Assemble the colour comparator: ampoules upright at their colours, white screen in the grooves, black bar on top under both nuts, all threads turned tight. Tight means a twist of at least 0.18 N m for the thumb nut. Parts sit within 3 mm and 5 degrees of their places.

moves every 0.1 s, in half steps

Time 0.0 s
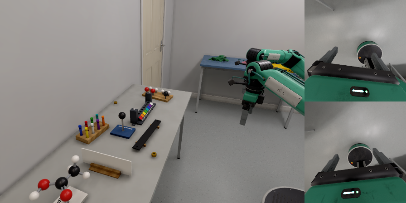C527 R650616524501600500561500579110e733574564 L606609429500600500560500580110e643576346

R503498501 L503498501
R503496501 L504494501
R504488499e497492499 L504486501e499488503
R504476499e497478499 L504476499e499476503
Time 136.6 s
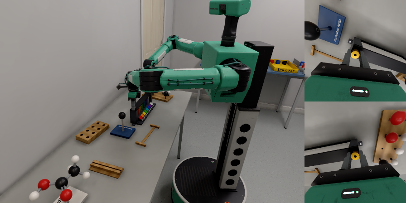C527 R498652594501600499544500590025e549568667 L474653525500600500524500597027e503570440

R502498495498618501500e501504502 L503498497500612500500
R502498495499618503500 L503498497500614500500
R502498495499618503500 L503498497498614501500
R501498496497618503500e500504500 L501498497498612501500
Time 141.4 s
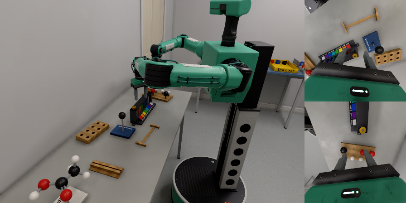C527 R511628606501600500402501519055e570567677 L487628512500600500418500443055e509557423

hold
hold
hold
hold
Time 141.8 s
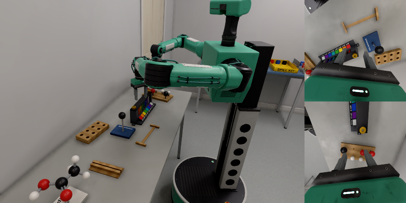C527 R511628606501600500402501519055e570567677 L487627512500600500418500443055e509557423

hold
hold
hold
hold
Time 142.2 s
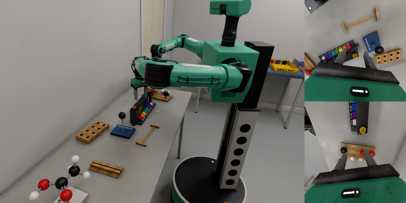C527 R511628606501600500402501519055e570567677 L487628512500600500418500443055e509557423

done
